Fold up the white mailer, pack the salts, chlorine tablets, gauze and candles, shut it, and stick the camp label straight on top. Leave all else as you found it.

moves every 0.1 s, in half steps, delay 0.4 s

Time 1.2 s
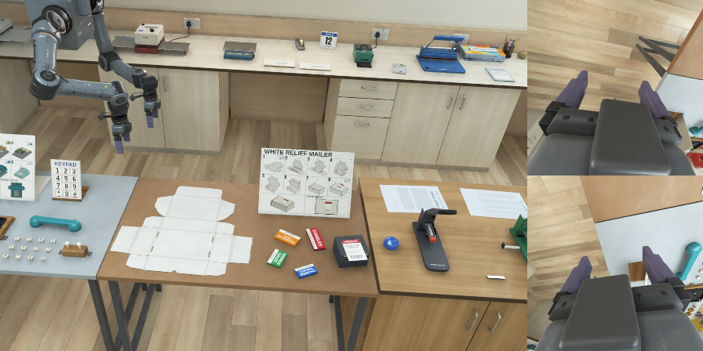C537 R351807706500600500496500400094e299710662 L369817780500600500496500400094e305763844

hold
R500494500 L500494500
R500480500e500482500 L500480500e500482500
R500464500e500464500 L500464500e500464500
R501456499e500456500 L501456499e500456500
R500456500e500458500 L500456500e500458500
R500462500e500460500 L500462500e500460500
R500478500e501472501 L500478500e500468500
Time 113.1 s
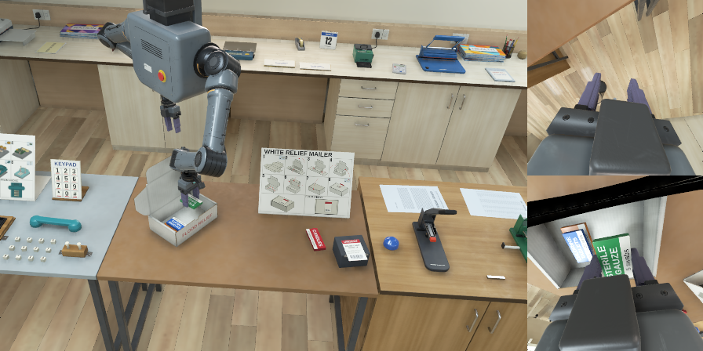C537 R433841650500600499561500579054e462739585 L399816758513597482422521559050e328708790

R500530500
R501514499
hold
hold
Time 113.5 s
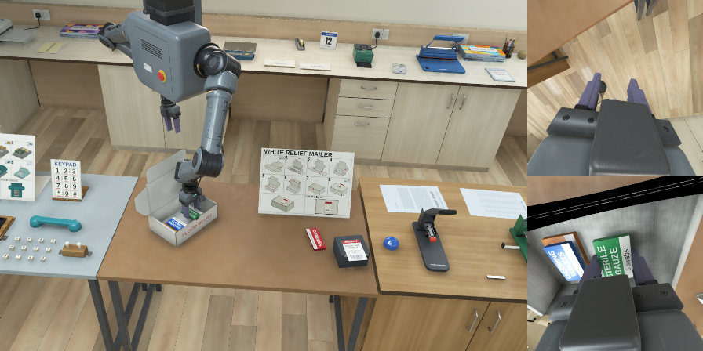C537 R433858650500600500561500579054e459743590 L399816758513597482422521559050e328708790

hold
R500498500500500500526
hold
R499500499
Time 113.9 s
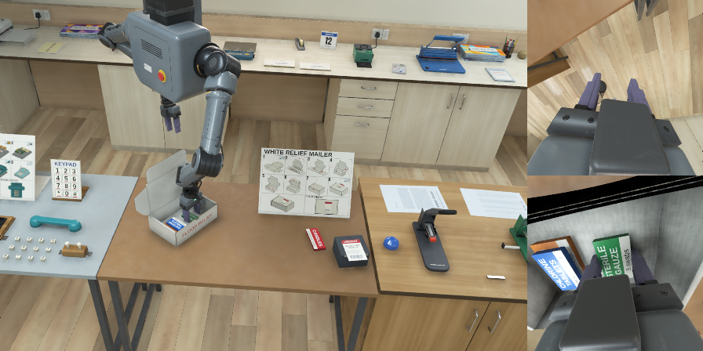C537 R433862650500600500561500579054e459745592 L399816758513597482422521559050e328708790

hold
hold
hold
hold
hold
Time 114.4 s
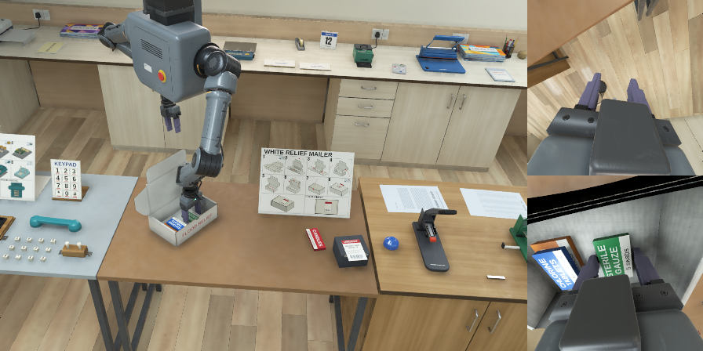C537 R433862650500600500561500579065e459745592 L399816758513597482422521559050e328708790

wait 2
R501494501
R501464501
R501432499
R508420494
R521420496500504500500
R542424491499508499500
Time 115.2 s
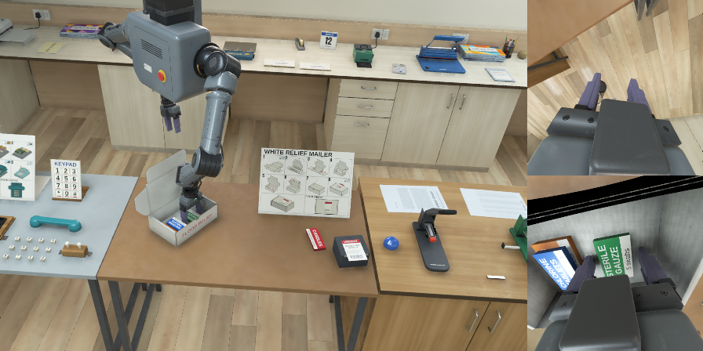C537 R433861650500600500562500579080e459744592 L399816758513597482422521559050e328708790

R568434485499510499500
R593456479500512500500e549448456
R610474476500514500500
R614484475500516500500
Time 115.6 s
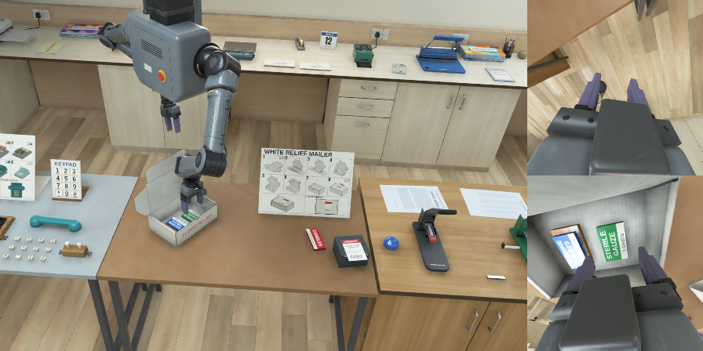C537 R435845650499600500562500578080e464739585 L399816758513597482422521559050e328708790

R617490475501518499500
R617496475500518500500
R617498475500516500500
R617500475500516500500
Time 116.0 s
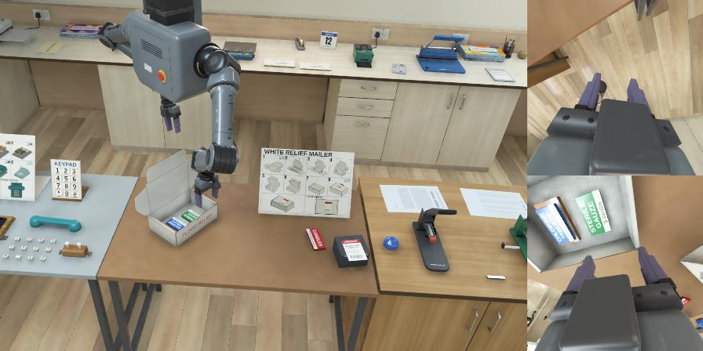C537 R454834646500600500569500572080e474728576 L399816758513597482422521559050e328708790

R617502475499516501500
R617504475499516501500
R617504475500516500500
R616504473500516500500
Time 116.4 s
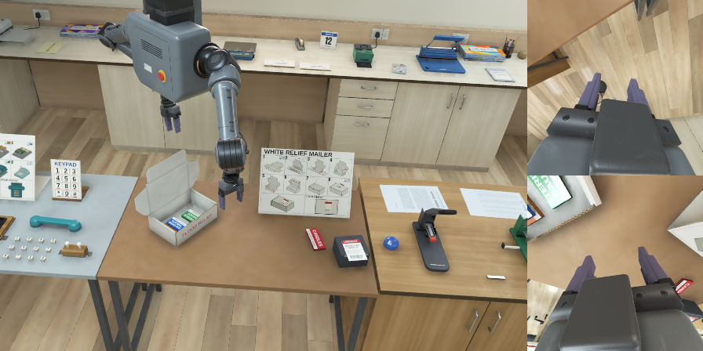C537 R480833640500600500578499562080e481720571 L399816758513597482422521559050e328708790

R614504475500516500500
R616506476500518500500
R614508475500516500500
R611508478500516500500
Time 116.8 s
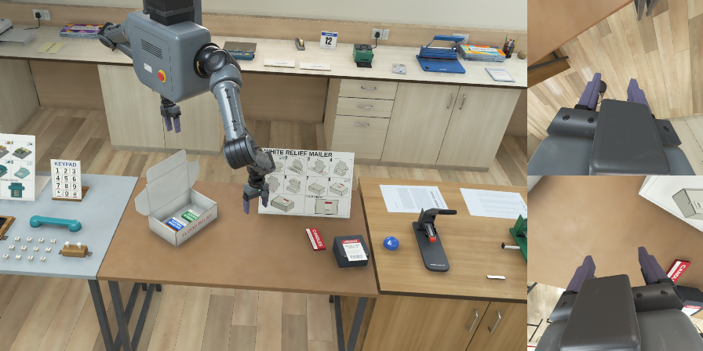C537 R507833635500600500586500552080e489719573 L399816758513597482422521559050e328708790

R609512478499516501500
R606516478499514499500
R603516478499514499500
R600518478500514500500
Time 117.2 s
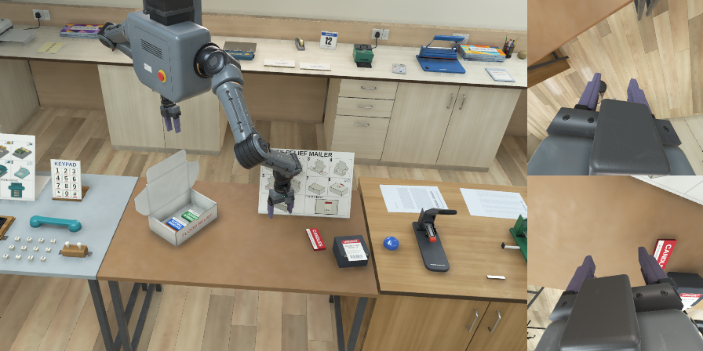C537 R533835629500600501592500540080e498721577 L399816758513597482422521559050e328708790

R593518482500512500500
R554512488499508499500
R516504496
hold
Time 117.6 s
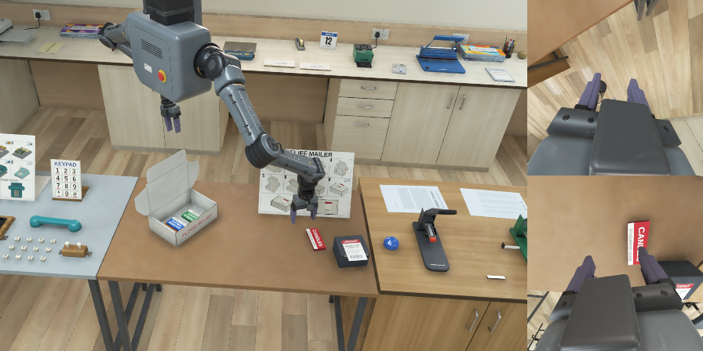C537 R556838624500600500596500529080e508726586 L399816758513597482422521559050e328708790

R500500500500500500500
hold
hold
R500532500
